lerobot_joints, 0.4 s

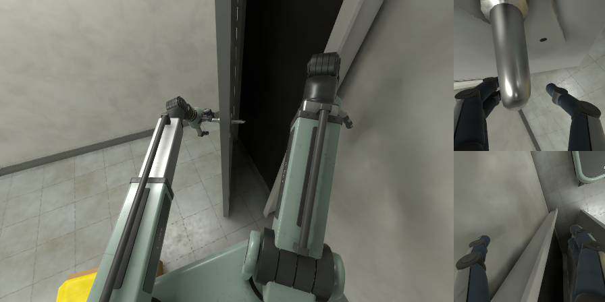R joints 36 117 11 -21 -108 -116, 337 -485 1156, -9 -36 -93, 30 88 -37, 126, tips 0 -75 146, 12 74 147, -12 74 147. L joints -22 87 213 26 -61 -27, 699 -195 951, 26 -51 -82, -67 51 -54, 60, tips 0 36 146, 12 -42 147, -12 -40 147. Torso joints 678. Camera 30 -29 1641, 57 -22 -79, -36 -93 0
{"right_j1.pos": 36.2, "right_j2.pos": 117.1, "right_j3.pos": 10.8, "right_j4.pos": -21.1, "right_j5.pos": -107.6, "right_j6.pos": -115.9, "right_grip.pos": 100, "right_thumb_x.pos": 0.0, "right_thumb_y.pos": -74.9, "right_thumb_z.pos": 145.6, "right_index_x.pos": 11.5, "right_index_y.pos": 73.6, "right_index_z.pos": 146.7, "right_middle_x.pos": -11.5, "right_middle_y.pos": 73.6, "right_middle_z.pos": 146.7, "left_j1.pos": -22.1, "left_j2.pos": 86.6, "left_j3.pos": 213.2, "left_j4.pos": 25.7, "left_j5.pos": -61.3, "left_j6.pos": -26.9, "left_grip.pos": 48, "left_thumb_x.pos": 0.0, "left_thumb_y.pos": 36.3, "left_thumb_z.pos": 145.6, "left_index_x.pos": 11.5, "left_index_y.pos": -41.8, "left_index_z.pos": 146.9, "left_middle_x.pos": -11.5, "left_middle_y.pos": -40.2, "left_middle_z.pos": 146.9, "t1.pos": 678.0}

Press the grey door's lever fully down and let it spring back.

{"right_j1.pos": 36.2, "right_j2.pos": 117.2, "right_j3.pos": 10.7, "right_j4.pos": -21.1, "right_j5.pos": -107.7, "right_j6.pos": -115.9, "right_grip.pos": 100, "right_thumb_x.pos": 0.0, "right_thumb_y.pos": -74.9, "right_thumb_z.pos": 145.6, "right_index_x.pos": 11.5, "right_index_y.pos": 73.6, "right_index_z.pos": 146.8, "right_middle_x.pos": -11.5, "right_middle_y.pos": 73.6, "right_middle_z.pos": 146.8, "left_j1.pos": -22.0, "left_j2.pos": 88.3, "left_j3.pos": 227.4, "left_j4.pos": 25.3, "left_j5.pos": -64.0, "left_j6.pos": -28.6, "left_grip.pos": 25, "left_thumb_x.pos": 0.0, "left_thumb_y.pos": 36.2, "left_thumb_z.pos": 145.9, "left_index_x.pos": 11.5, "left_index_y.pos": -9.4, "left_index_z.pos": 139.9, "left_middle_x.pos": -11.5, "left_middle_y.pos": -14.9, "left_middle_z.pos": 141.8, "t1.pos": 677.5}
